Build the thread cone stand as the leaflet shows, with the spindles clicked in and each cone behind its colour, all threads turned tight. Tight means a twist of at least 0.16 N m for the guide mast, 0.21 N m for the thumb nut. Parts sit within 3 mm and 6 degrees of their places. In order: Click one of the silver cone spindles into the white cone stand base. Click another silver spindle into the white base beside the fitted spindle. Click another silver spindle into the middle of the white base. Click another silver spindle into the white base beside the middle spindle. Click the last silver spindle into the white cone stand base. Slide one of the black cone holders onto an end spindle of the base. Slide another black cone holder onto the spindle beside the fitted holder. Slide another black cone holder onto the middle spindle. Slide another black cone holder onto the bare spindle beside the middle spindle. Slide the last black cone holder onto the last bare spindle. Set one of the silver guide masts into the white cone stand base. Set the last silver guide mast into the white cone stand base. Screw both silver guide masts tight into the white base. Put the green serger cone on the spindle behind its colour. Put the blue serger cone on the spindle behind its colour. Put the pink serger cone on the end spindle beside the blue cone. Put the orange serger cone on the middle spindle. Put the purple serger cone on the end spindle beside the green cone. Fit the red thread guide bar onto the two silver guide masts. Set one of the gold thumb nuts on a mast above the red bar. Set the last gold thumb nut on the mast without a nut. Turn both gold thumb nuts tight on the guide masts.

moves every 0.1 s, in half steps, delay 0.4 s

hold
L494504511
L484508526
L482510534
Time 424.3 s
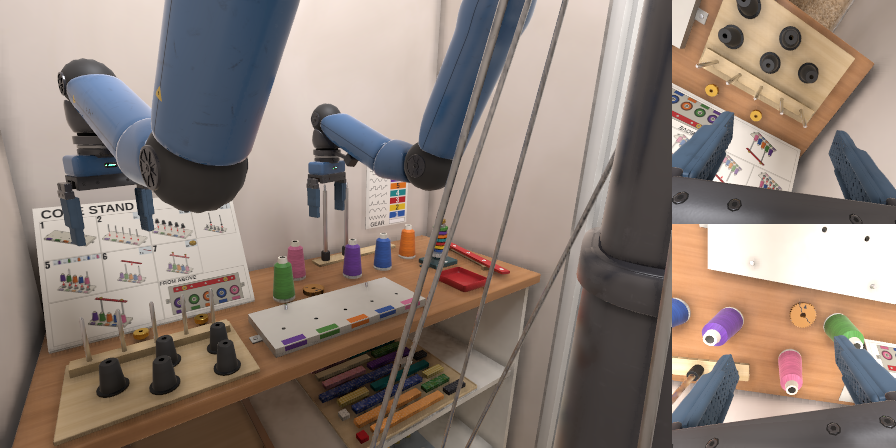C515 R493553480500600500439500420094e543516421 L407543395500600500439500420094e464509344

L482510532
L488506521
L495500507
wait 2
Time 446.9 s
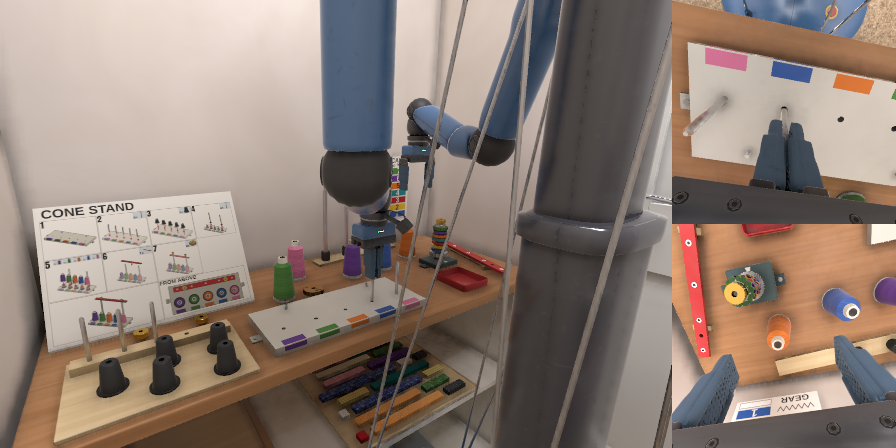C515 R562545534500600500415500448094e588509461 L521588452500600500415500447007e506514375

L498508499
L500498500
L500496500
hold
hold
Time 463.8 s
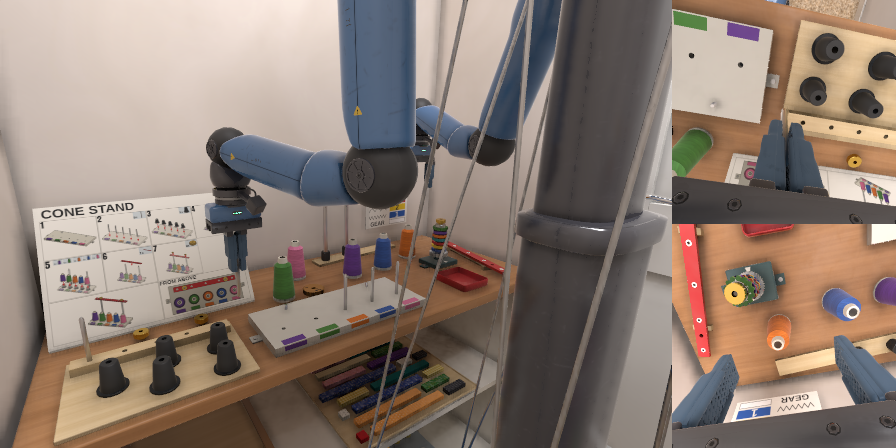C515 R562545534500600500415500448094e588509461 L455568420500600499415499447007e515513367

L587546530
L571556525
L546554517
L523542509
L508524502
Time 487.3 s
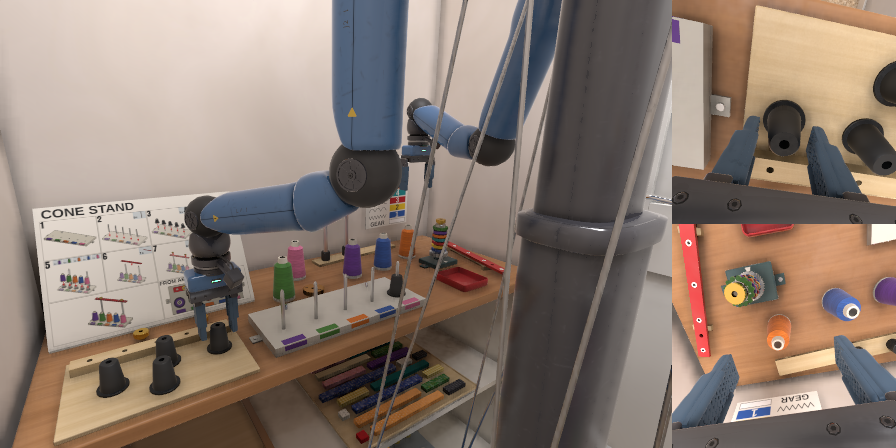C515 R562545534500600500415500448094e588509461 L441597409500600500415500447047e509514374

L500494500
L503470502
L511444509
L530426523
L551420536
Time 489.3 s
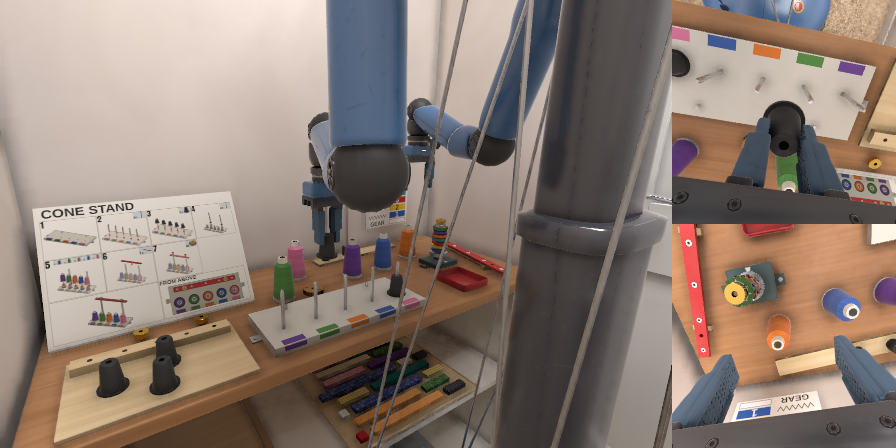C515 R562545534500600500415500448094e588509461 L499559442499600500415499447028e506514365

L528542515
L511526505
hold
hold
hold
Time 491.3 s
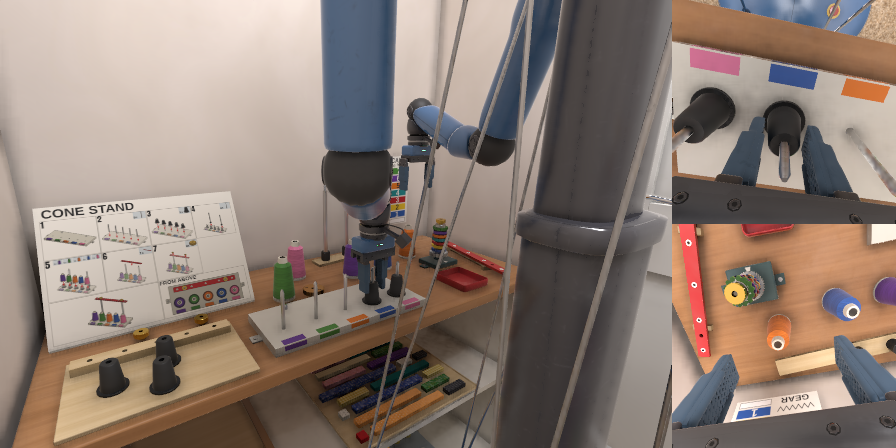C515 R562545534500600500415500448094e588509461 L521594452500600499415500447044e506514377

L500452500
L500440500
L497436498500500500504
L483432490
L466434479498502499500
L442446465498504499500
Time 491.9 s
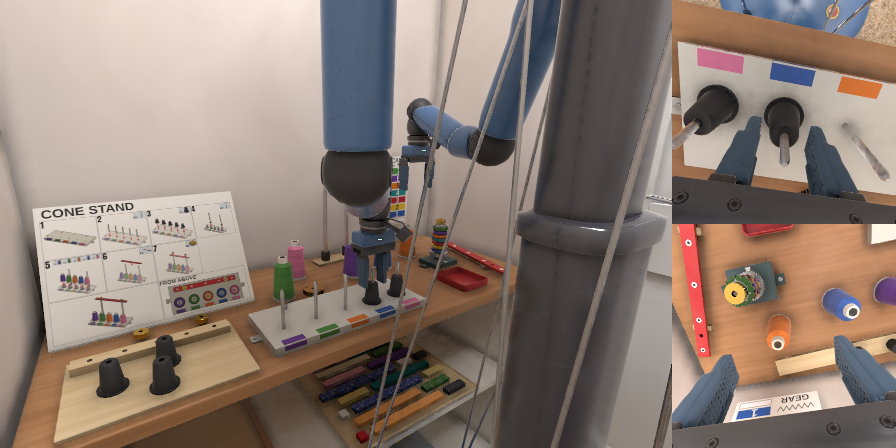C515 R562545534500600500415500448094e588509461 L521587452500600500415500447044e506514375

L422460455497504498500
L412474448496504500500
L409484446496504500500
L409492442496504500500
L408496439497504501500
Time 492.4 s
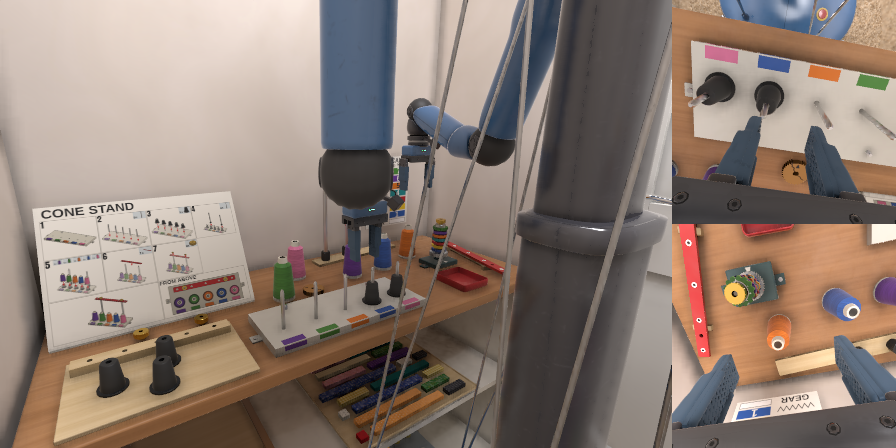C515 R562545534500600500415500448094e588509461 L511570446501600499414501449044e506514366

L409500437497502501500
L409502437497502501500
L410504436
L411508434
L413512435
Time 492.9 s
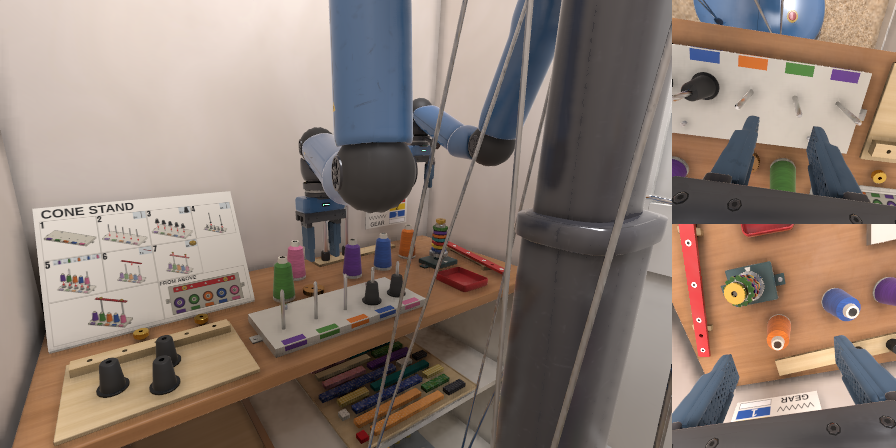C515 R562545534500600500415500448094e588509461 L487567431503600496413501452048e513512358

L414512433
L415514432499498502500
L416518430
L416520430501498503500
L417522428502496504500
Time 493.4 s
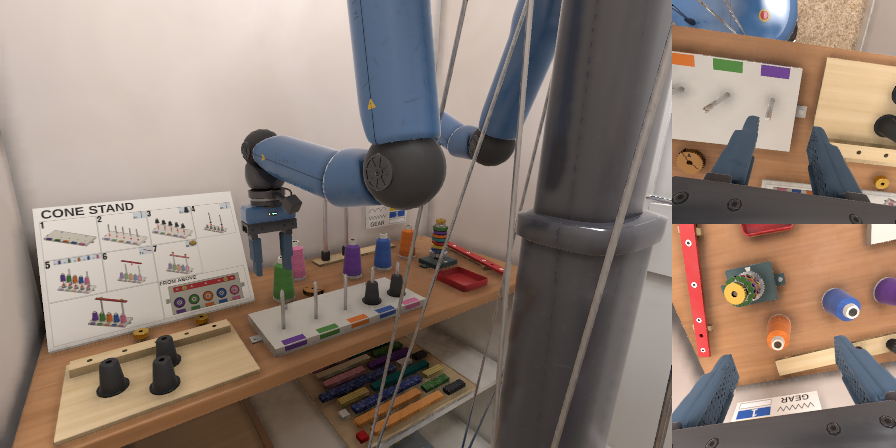C515 R562545534500600500415500448094e588509461 L463569414503600496412501452048e520512363

L420526428502496504500
L423534430502496504500
L434546436501496505500
L444556447501496505500
L464554466501498503500
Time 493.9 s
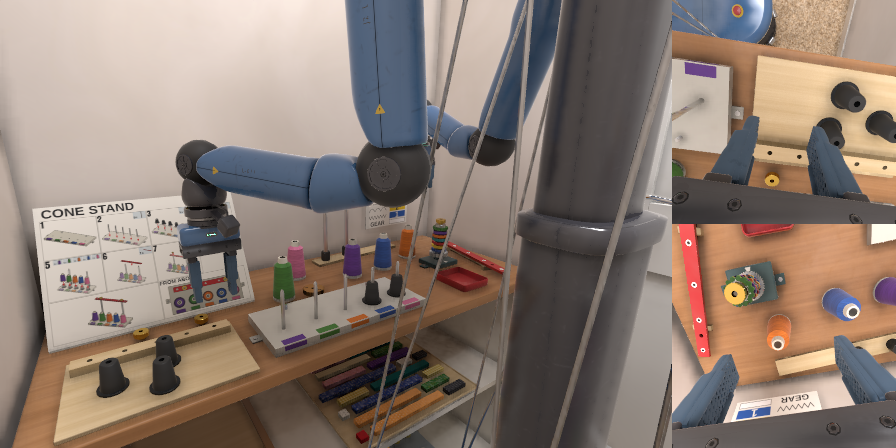C515 R562545534500600500415500448094e588509461 L441574395503600498414501450048e514514373

L484544483
L494526494
hold
hold
hold
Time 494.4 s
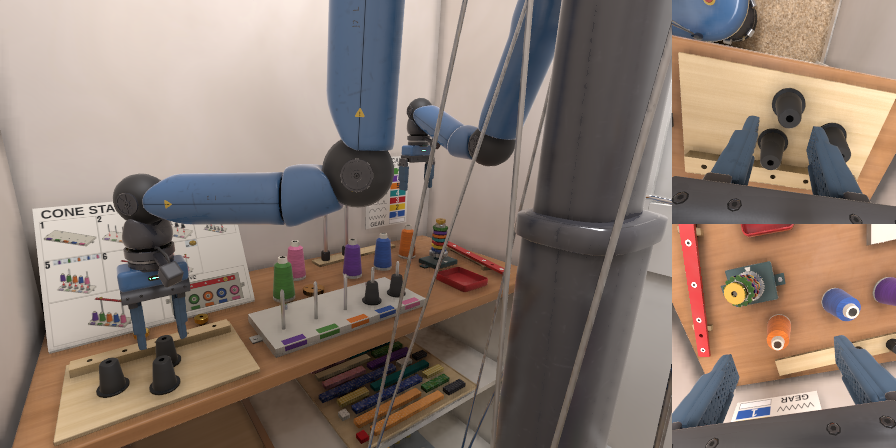C515 R562545534500600500415500448094e588509461 L427586382500600500415500447048e505514375

L500518500
L500534500
L500538500
L500532500
L500518500
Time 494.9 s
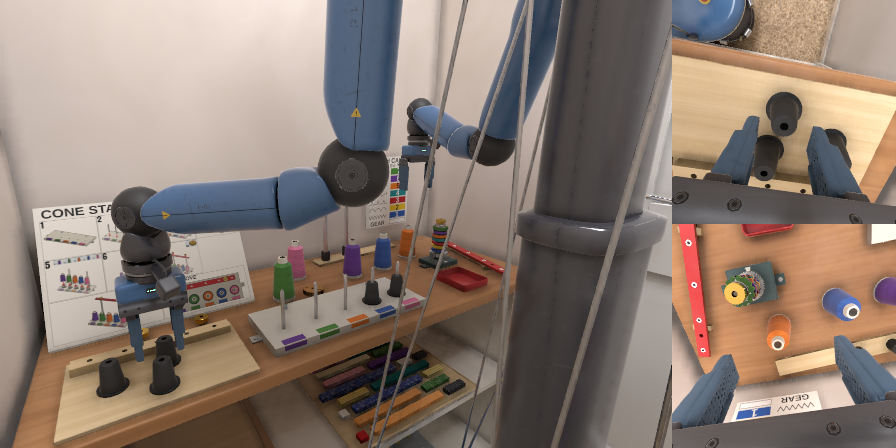C515 R562545534500600500415500448094e588509461 L426589382500600500415500447048e504514375

hold
hold
L501500498500500500460
L501500498500500500460
L500500500500500500460
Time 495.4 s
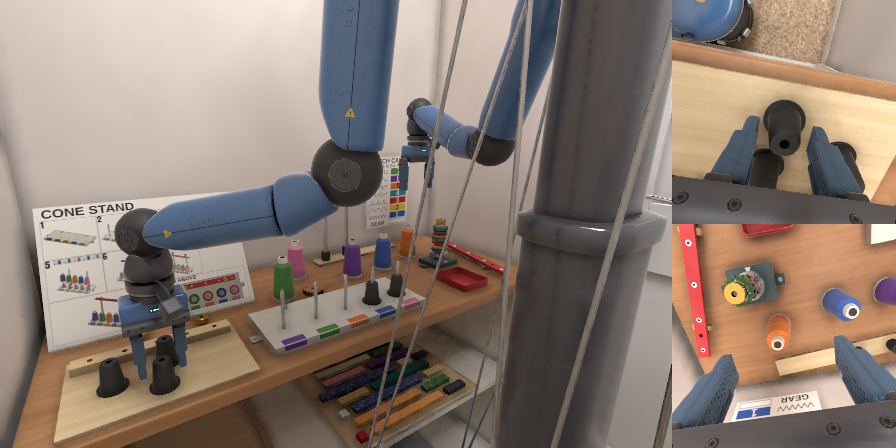C515 R562545534500600500415500448094e588509461 L426597382500600500415500447048e503514375

hold
L500498500500500500460
hold
L500496500
L503474502
L511448509
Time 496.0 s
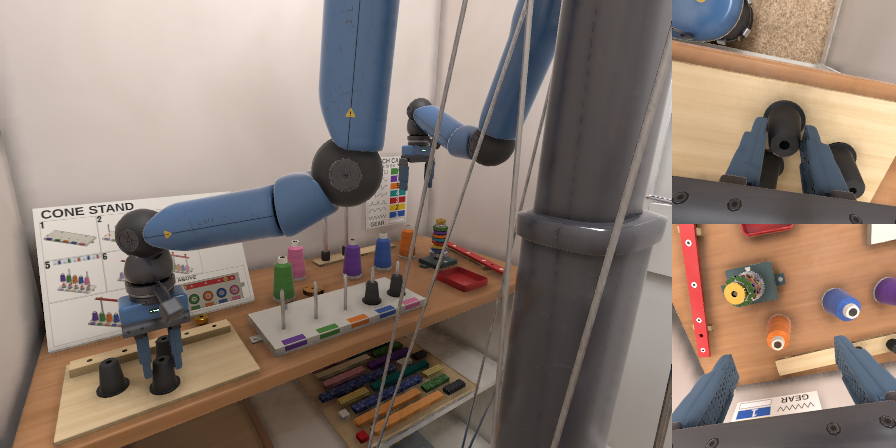C515 R562545534500600500415500448094e588509461 L426597382500600500415500447029e503514375

L531434526497502498500
L549430542495504497500
L564438553495504497500
L572448558494504494500
L575454562494504494500
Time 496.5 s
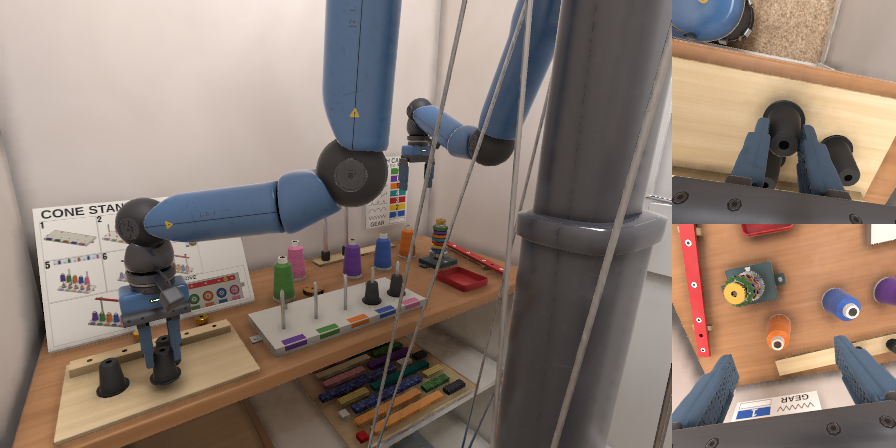C515 R562545534500600500415500448094e588509461 L428589383500600499415499447029e508514375

L576458563
L579462562499502497500
L579464562499502497500
L581464563
L582466564
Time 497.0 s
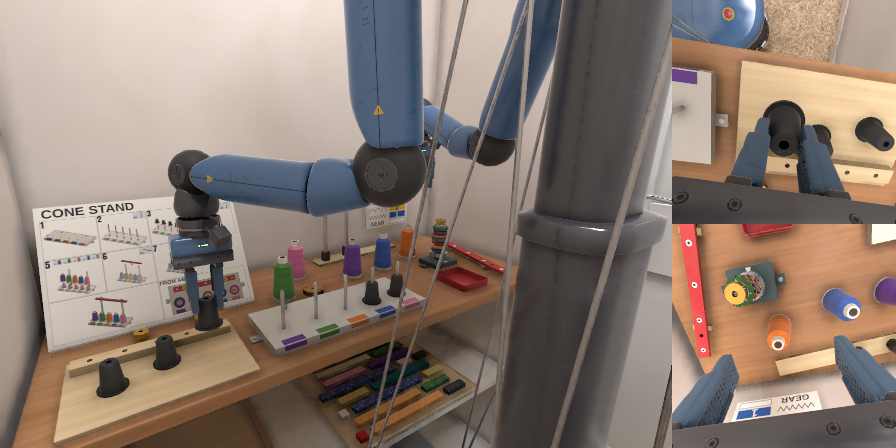C515 R562545534500600500415500448094e588509461 L446574398503600493413499451029e519513369

L584470563503500499500
L584474563
L585480564504498500500
L586488567504496500500
L587498565507496500500
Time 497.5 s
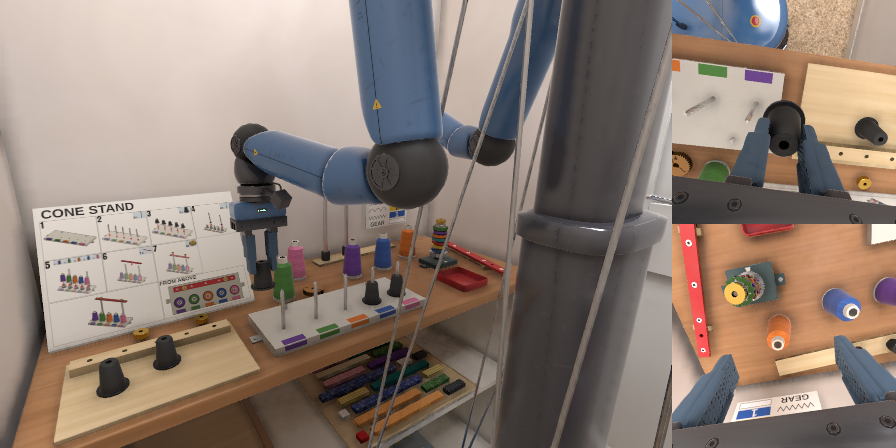C515 R562545534500600500415500448094e588509461 L468564415503600493413499452029e519512359

L586508562507496500500
L582522557506496501500
L572534551504496500500
L547540534503496499500
L522538518503498499500
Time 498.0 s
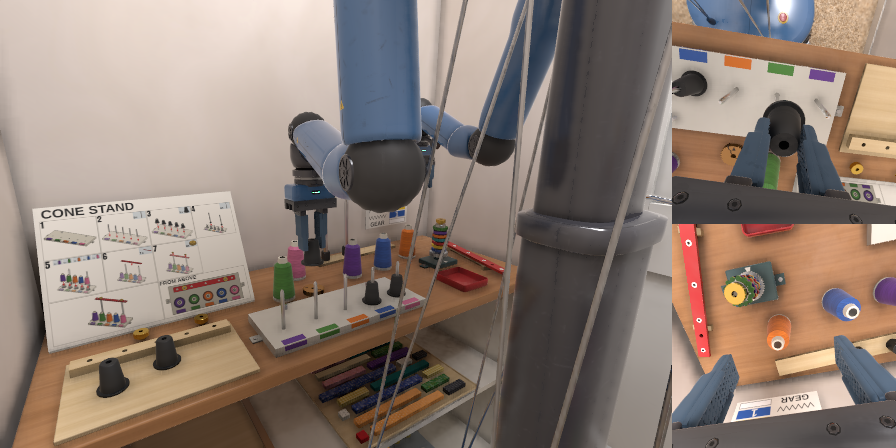C515 R562545534500600500415500448094e588509461 L491560432501600497414499450029e510513358

L509524505
hold
hold
L500500500
L500502500
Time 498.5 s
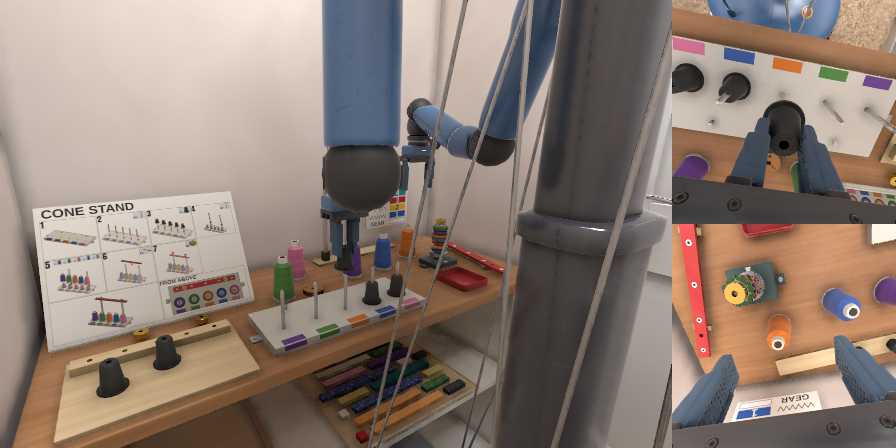C515 R562545534500600500415500448094e588509461 L504569442500600499415500447029e506513362

L500514500
L500528500
L500546500
L500562500
L500570500
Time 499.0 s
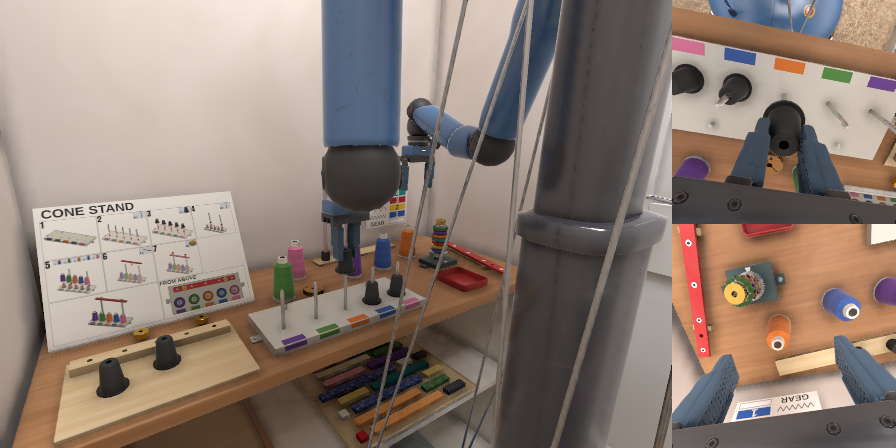C515 R562545534500600500415500448094e588509461 L504570442500600500415500447029e506513362

L500570500
L500560500
L500546500500500500515
L501524498
hold
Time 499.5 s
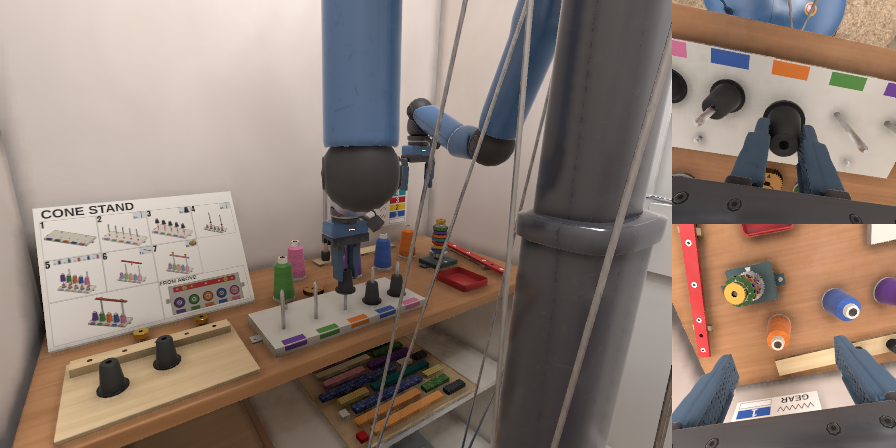C515 R562545534500600500415500448094e588509461 L504586442500600499415500447029e506513364

hold
L500500500
hold
L500496500
L500476500
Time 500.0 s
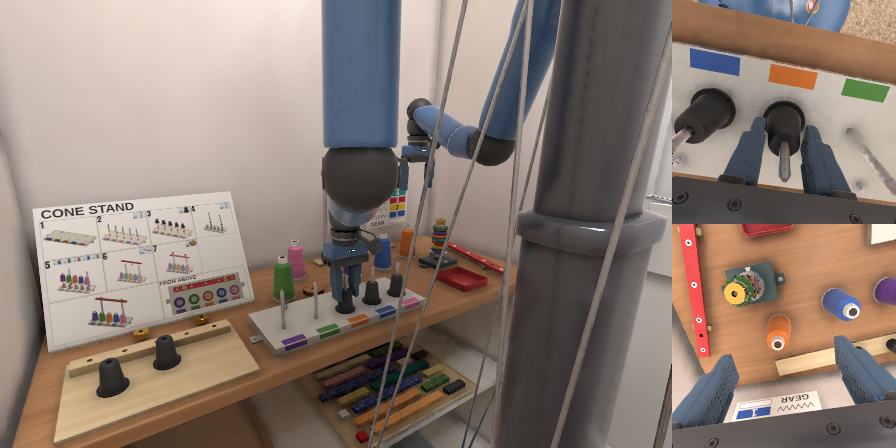C515 R562545534500600500415500448094e588509461 L504594442500600499415500447044e506514365

L500452500
L500440500
L497436498500500500504
L482434491
L463436480
L438446467
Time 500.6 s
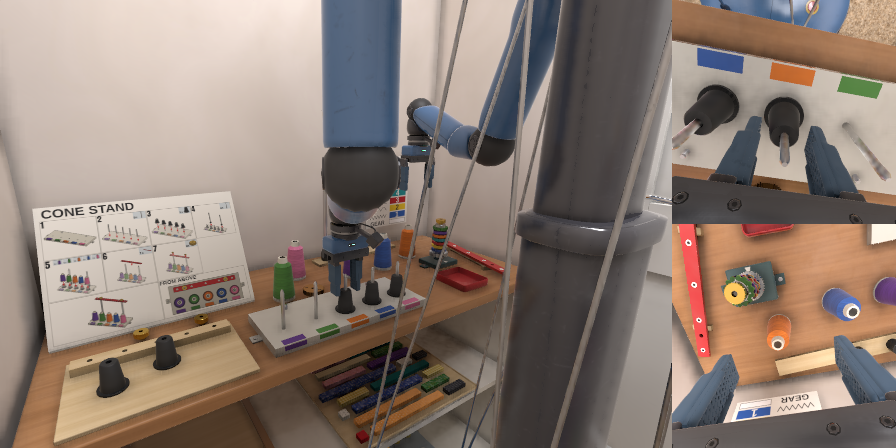C515 R562545534500600500415500448094e588509461 L504587442500600500415500447044e506513363

L418460457
L409474449
L406482450
L405490449
L404496450
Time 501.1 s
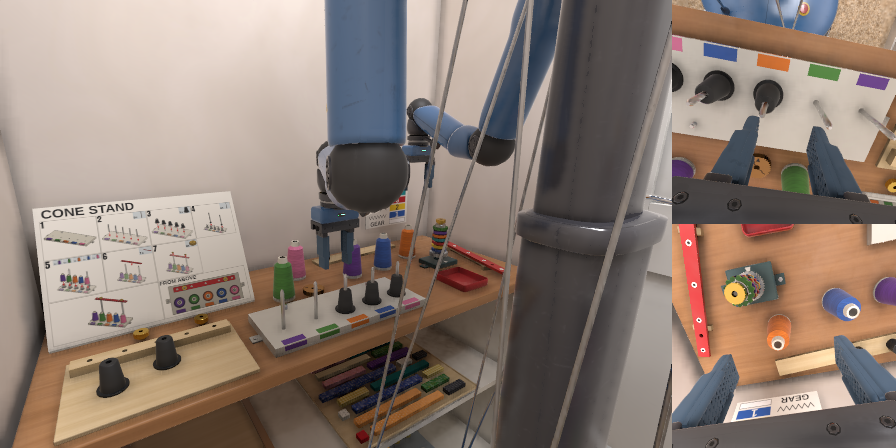C515 R562545534500600500415500448094e588509461 L494571437500600500415500447048e510512358

L402502449
L403506448
L405512449
L404516450
L404520450
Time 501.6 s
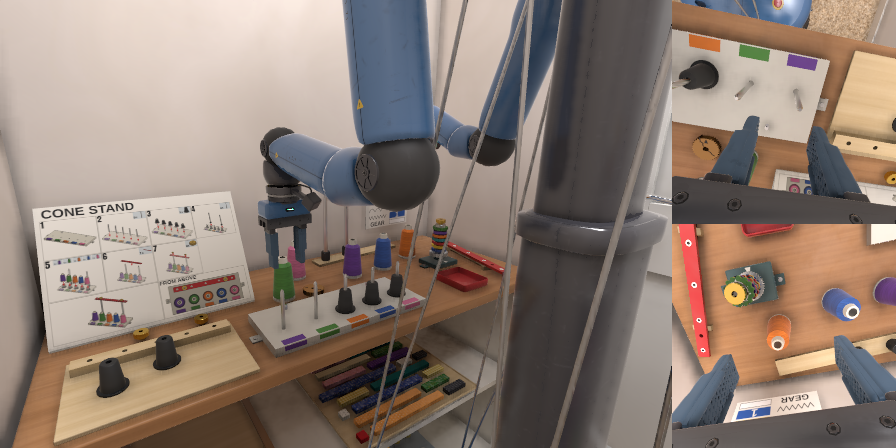C515 R562545534500600500415500448094e588509461 L468567423501600500415501447048e518512362

L405526449
L408532451
L410540452
L418552457
L430560464
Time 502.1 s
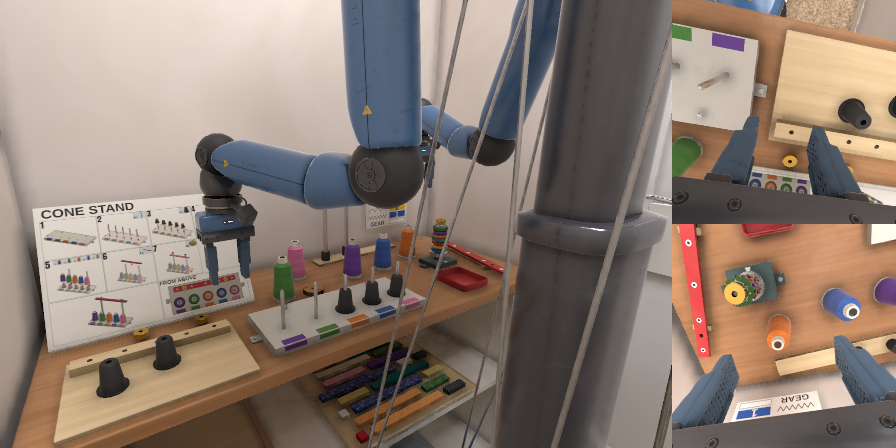C515 R562545534500600500415500448094e588509461 L443571409501600500415501447048e512514373

L455554477
L480542487
L495524497
L500508500
hold
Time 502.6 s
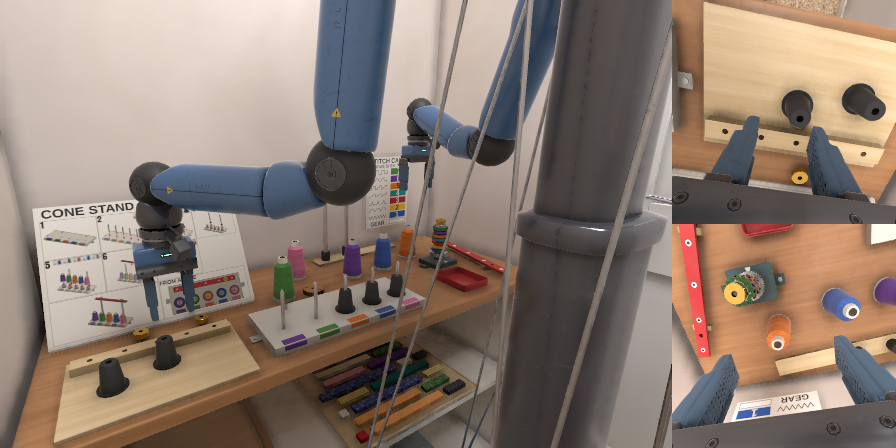C515 R562545534500600500415500448094e588509461 L422584398501600500415501447048e497514378

hold
L500518500
L500534500
L498538499
L498532499
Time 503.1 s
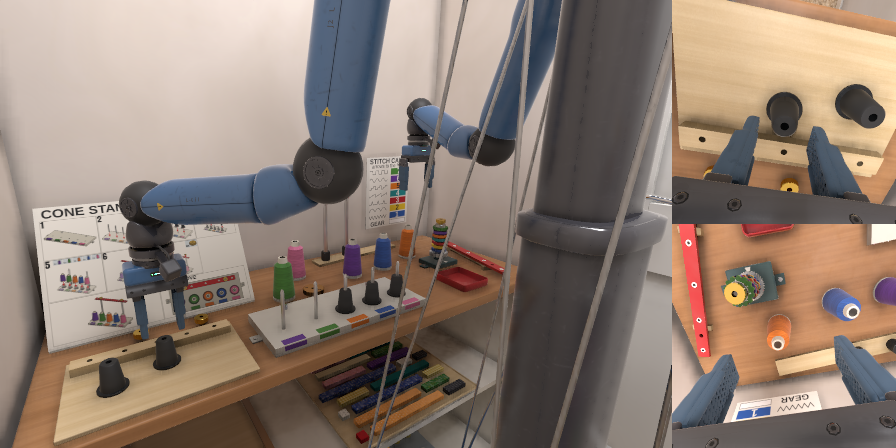C515 R562545534500600500415500448094e588509461 L420588397500600499415500447048e496514378

L501518498
hold
hold
L500500500502500501460
L500500500502500501460
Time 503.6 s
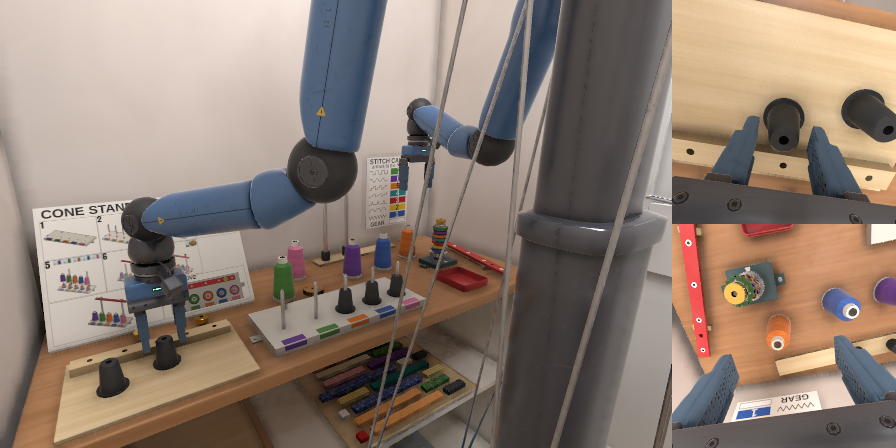C515 R562545534500600500415500448094e588509461 L420596397500600499415500447048e494513378

L500500500500500500460
L502500501500500500460
hold
hold
L500494500
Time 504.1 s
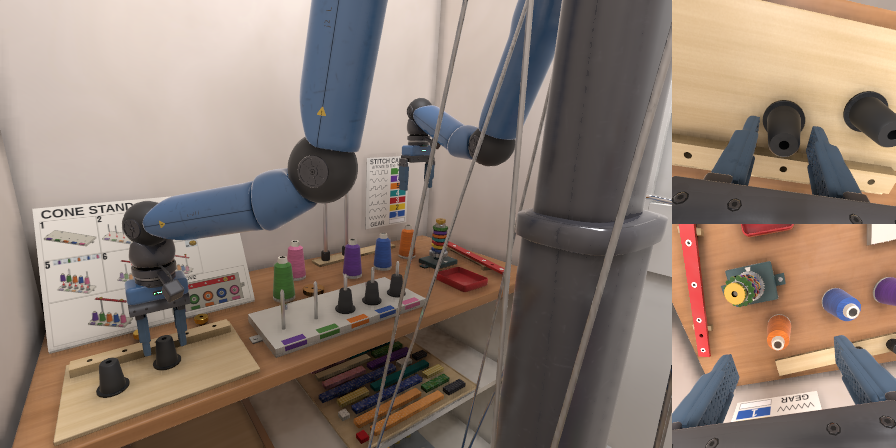C515 R562545534500600500415500448094e588509461 L420597397500600500415500447034e494513378

L503472502
L513446506
L535426516
L556420527
L570424536
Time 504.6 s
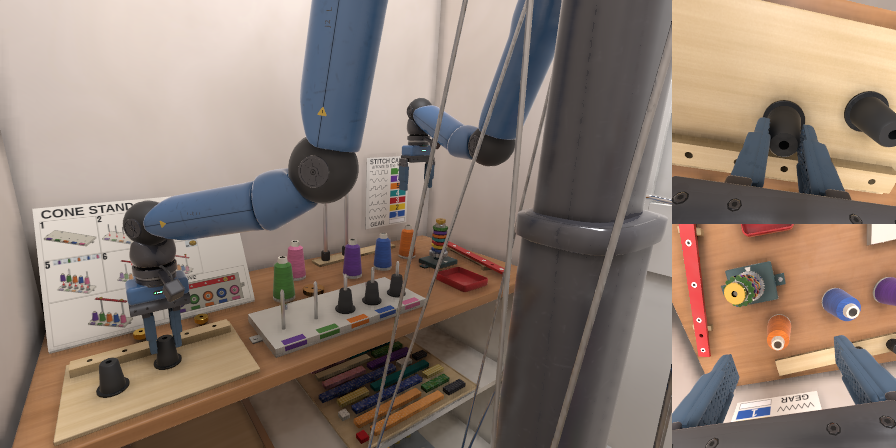C515 R562545534500600500415500448094e588509461 L421596397500600500415500447029e496514378

L580434542
L586442543
L588448544
L591456546
L595462548
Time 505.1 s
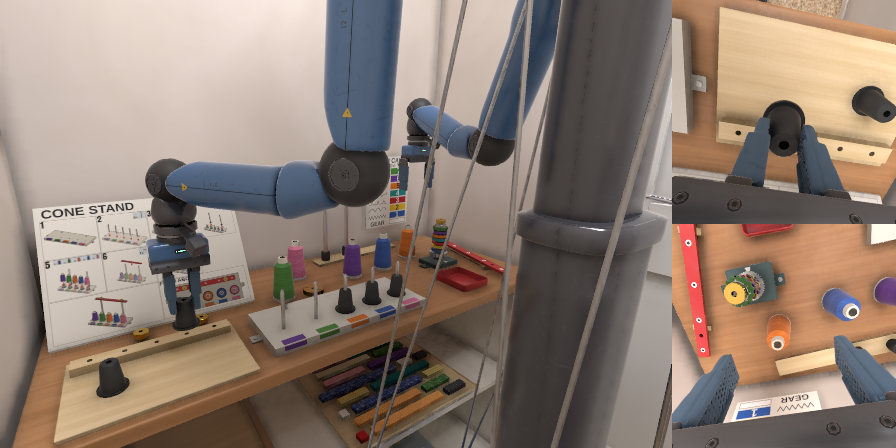C515 R562545534500600500415500448094e588509461 L433576404499600500415499447029e510514374

L596468550
L596476550
L598486551
L598496551
L588514544
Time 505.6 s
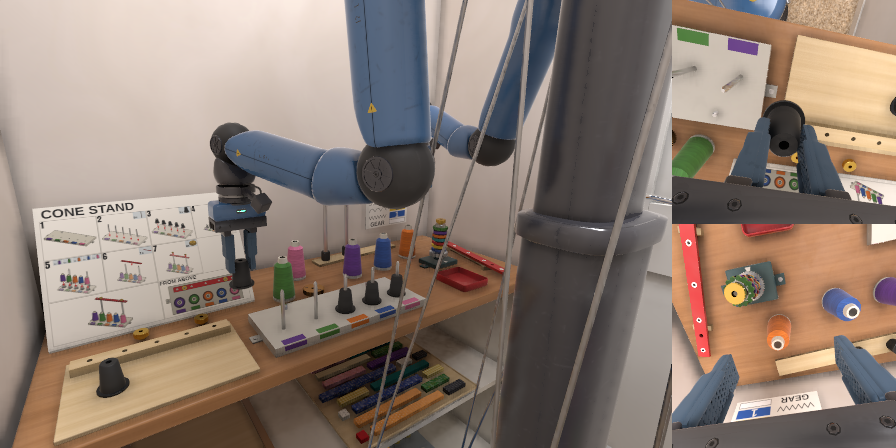C515 R562545534500600500415500448094e588509461 L458563417499600500415499447029e519512363

L573532538
L548540525
L523540512
L507526504
L502508501
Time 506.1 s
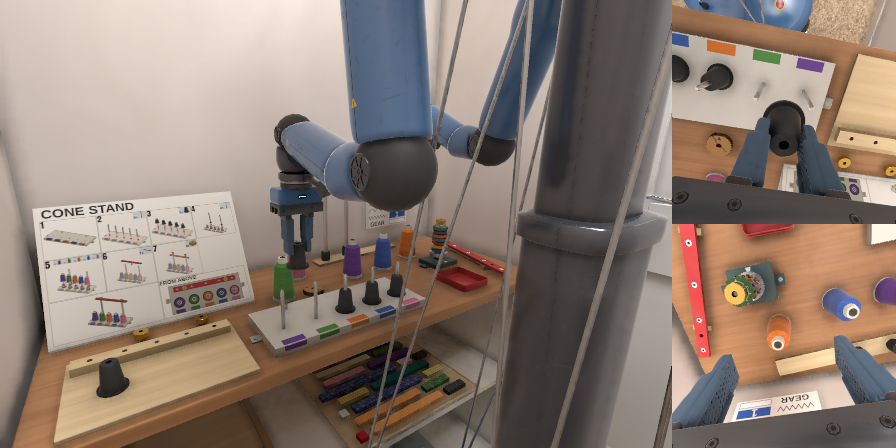C515 R562545534500600500415500448094e588509461 L483563429499600500415499447029e513512356

hold
hold
L500514500
L500530500
L500546500
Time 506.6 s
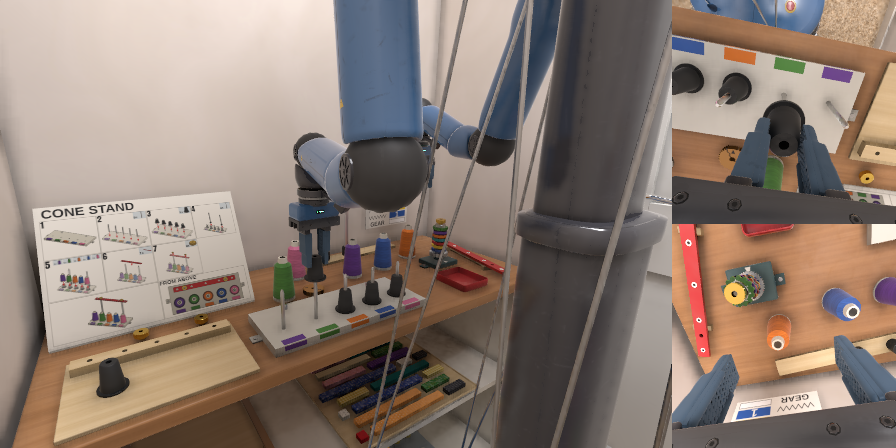C515 R562545534500600500415500448094e588509461 L488570432500600500415500447029e512512355

L500560500
L500570500
L501572498
L501560498
L500544500500500500515
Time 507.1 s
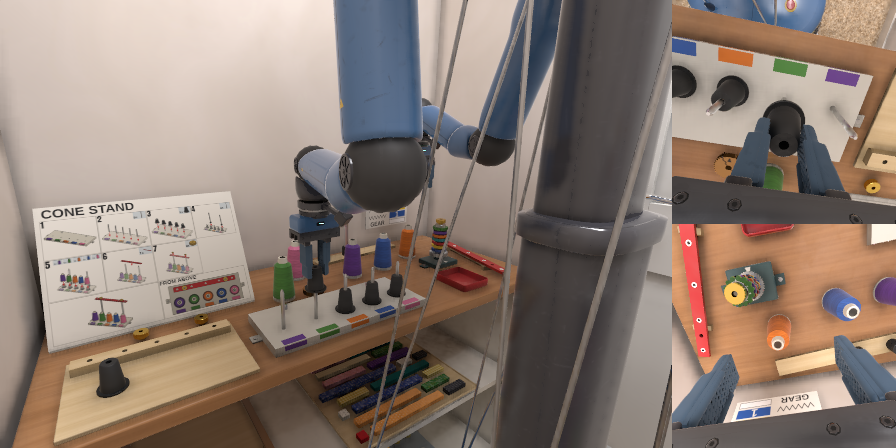C515 R562545534500600500415500448094e588509461 L488580432500600500415500447029e512512356

L500524500
hold
hold
hold
L500500500
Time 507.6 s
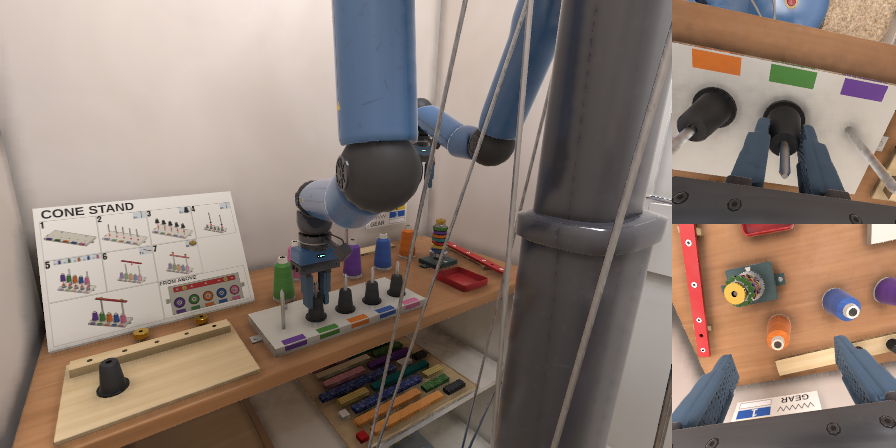C515 R562545534500600500415500448094e588509461 L488594432500600500415500447029e511512359

L500496500
L500476500
L500452500
L500438500
L498434496500500500504
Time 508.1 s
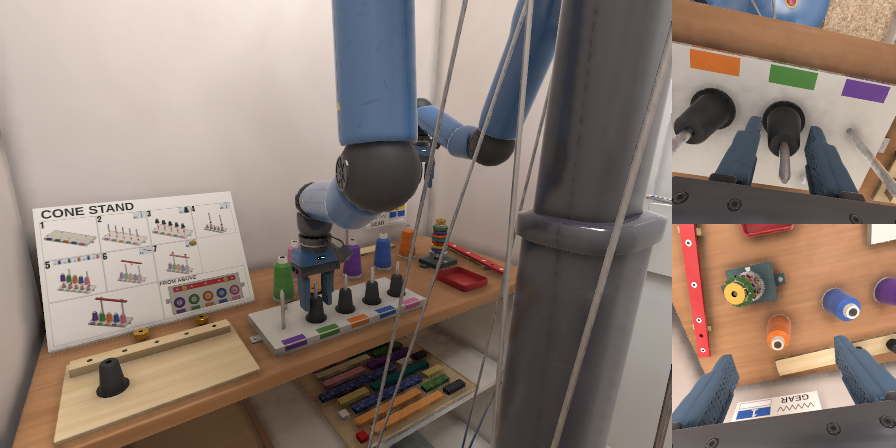C515 R562545534500600500415500448094e588509461 L488594432500600500415500447044e511512358

L482434487
L461436476
L439448462
L420462451
L410474445
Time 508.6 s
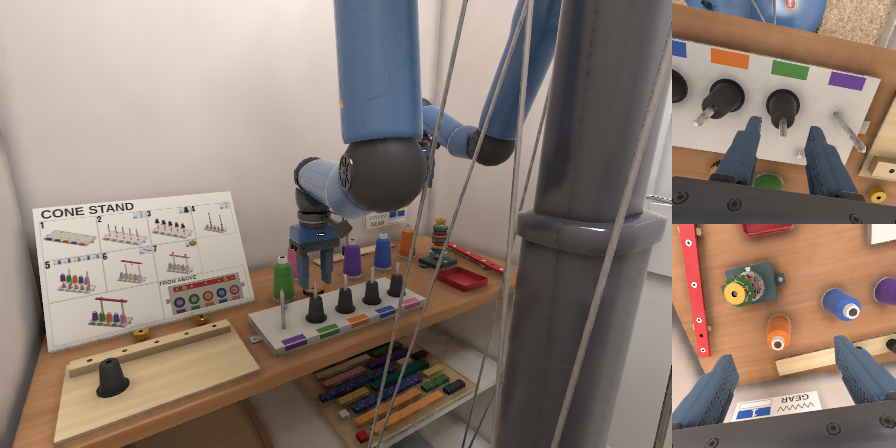C515 R562545534500600500415500448094e588509461 L486578430500600500415500447044e513512355

L408482444
L406490443
L407496441
L404502442
L404506442
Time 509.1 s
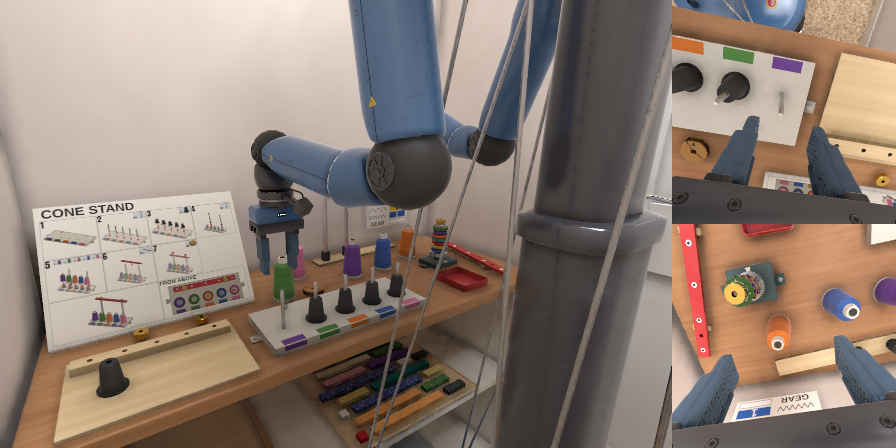C515 R562545534500600500415500448094e588509461 L465568418500600501415501447048e521512360

L406512443
L407516441
L407520441
L408524444
L410532445
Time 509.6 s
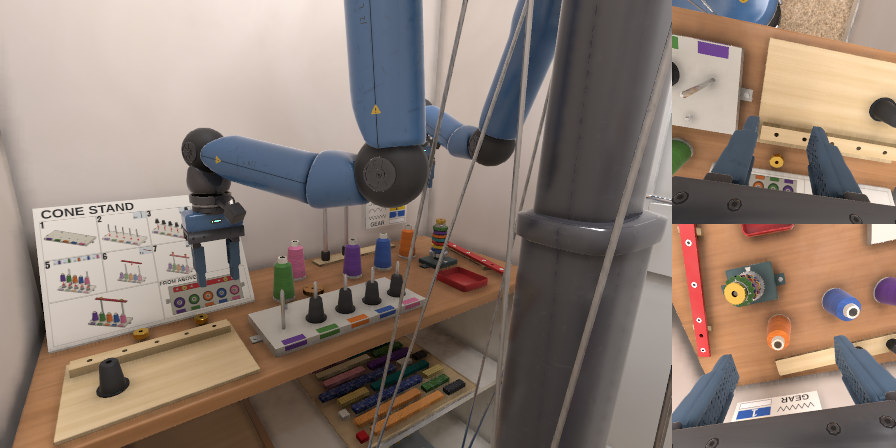C515 R562545534500600500415500448094e588509461 L440568402500600501415501447048e514514372

L413540447
L420550451
L433558459
L457556474
L480544487
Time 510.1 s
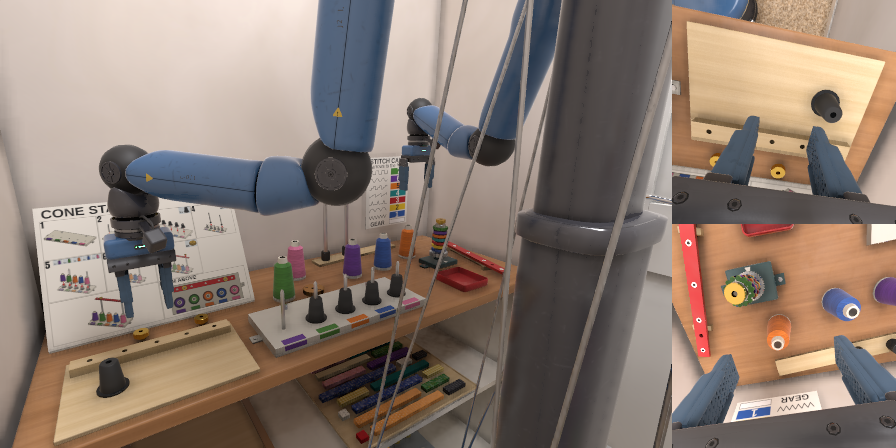C515 R562545534500600500415500448094e588509461 L416576387500600500415500447048e495513377

L493524496
hold
hold
hold
L500518500
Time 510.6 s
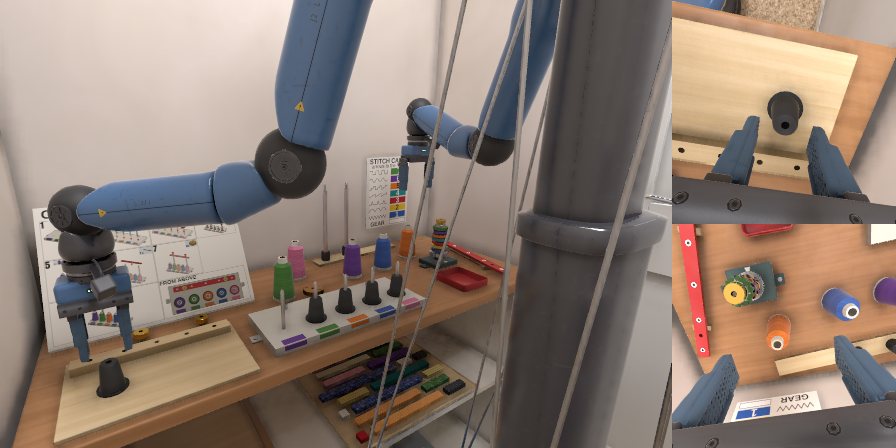C515 R562545534500600500415500448094e588509461 L405588380500600500415500447048e483511376

L500536500
L498538499
L500532500
L501518498
hold
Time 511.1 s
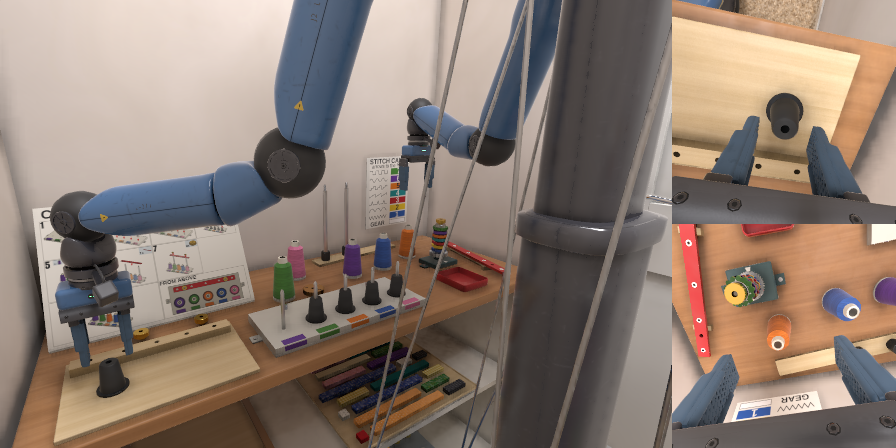C515 R562545534500600500415500448094e588509461 L405592380500600500415500447048e482511376

L500500500
L500500500500500500460
L500500500500500500460
L500500500500500500460
hold
hold
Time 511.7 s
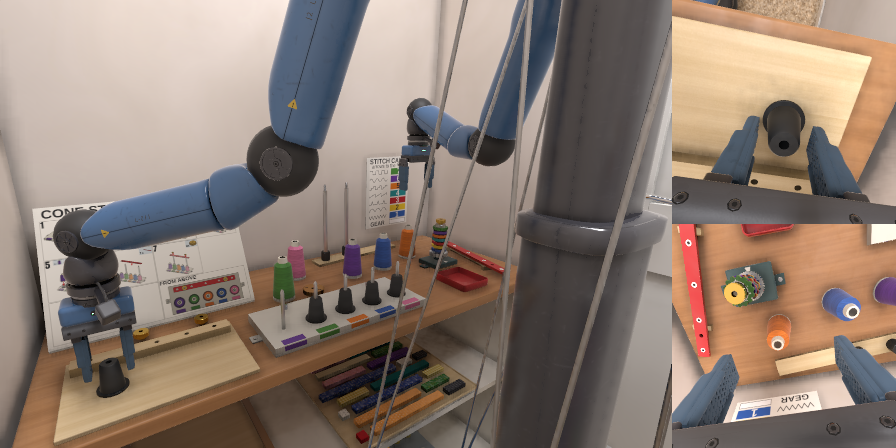C515 R562545534500600500415500448094e588509461 L405597380500600500415500447048e481511376

L500498500500500500463
hold
hold
L502494501
L505472503
L514444508
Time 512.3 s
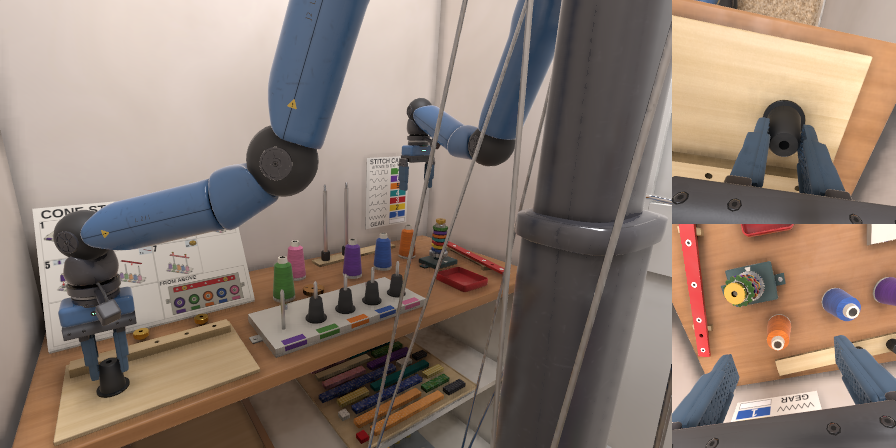C515 R562545534500600500415500448094e588509461 L405597380500600500415500447029e481511376

L534426521
L556420532
L570426543
L578434548
L584442551
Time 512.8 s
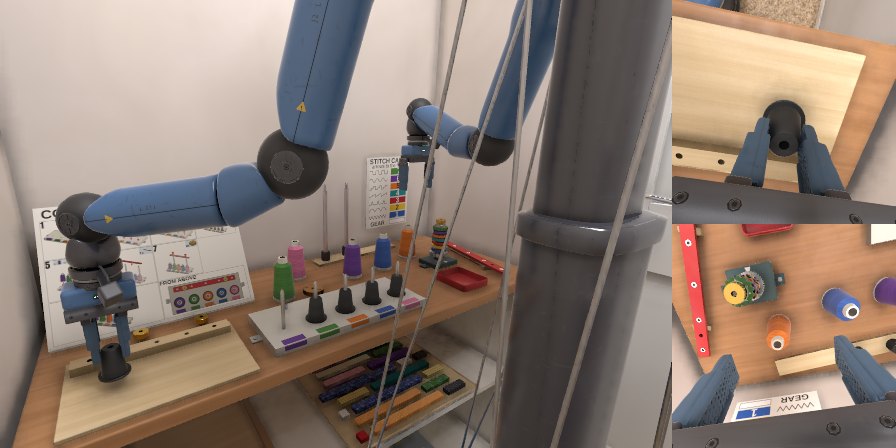C515 R562545534500600500415500448094e588509461 L409586383499600500415499447029e488512377

L587450553
L588458556
L591462558
L594468557
L596476558
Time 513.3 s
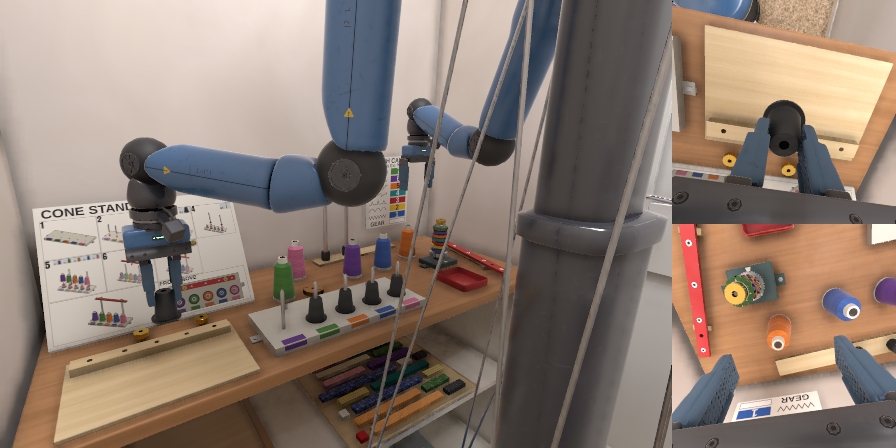C515 R562545534500600500415500448094e588509461 L430569395499600500415499447029e508514375

L596486558
L596496558
L587516553
L572532544
L546540528
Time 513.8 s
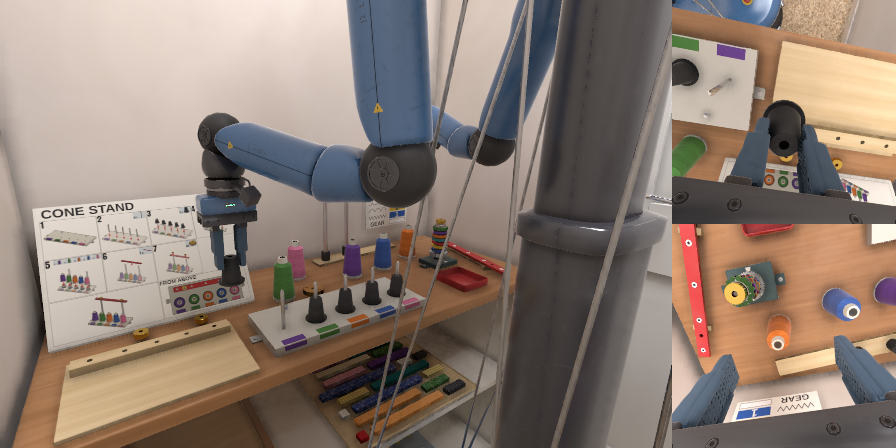C515 R562545534500600500415500448094e588509461 L455561411499600499415499447029e520513365

L522540514
L509528505
hold
hold
hold
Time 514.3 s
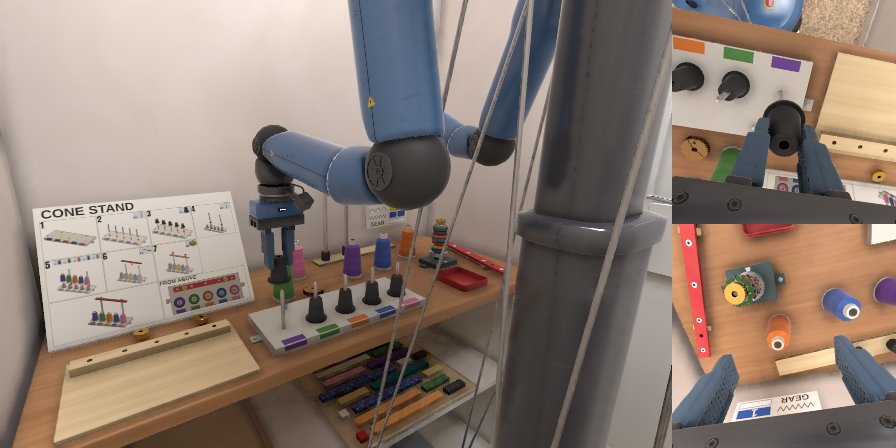C515 R562545534500600500415500448094e588509461 L471568421499600500415499447029e519511358

L500512500
L500528500
L500548500
L500562500
L500570500
L500572500
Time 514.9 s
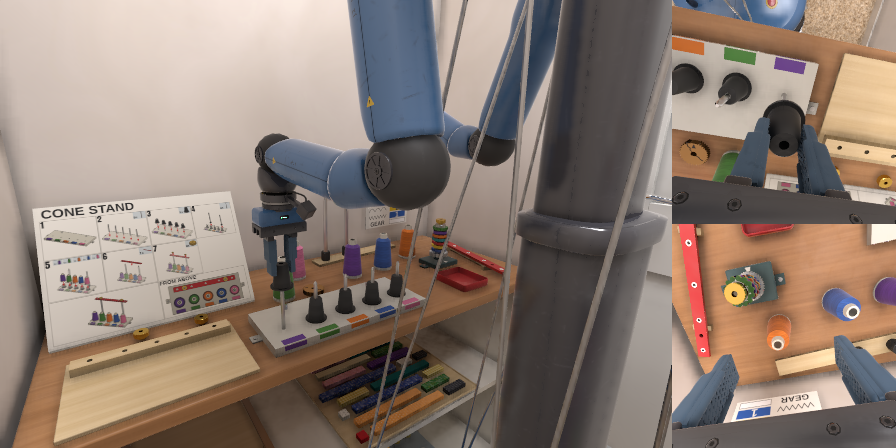C515 R562545534500600500415500448094e588509461 L471572421500600500415500447029e519511357

L500562500
L500546500500500500514
L500524500
hold
hold
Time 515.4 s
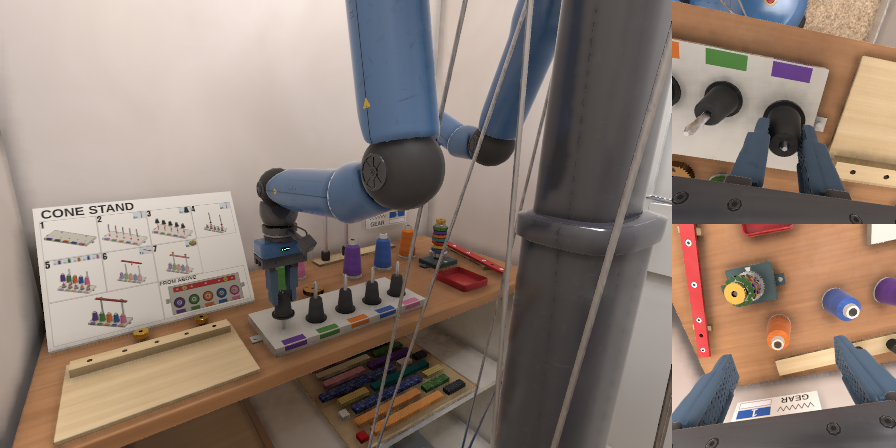C515 R562545534500600500415500448094e588509461 L471590421500600500415500447029e518512360

hold
hold
L501494498
L501474498
L500452500
